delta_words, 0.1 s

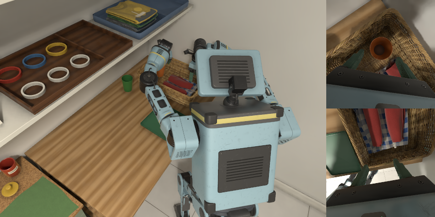R 250 867 1068, 1 100 -1, 52 0 85, 70. L 53 926 1271, -7 90 43, 99 0 15, 91. Base. Camera 1867, 5 74 67, 100 -7 0

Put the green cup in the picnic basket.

L left 6 up 3 near 6 B500500500
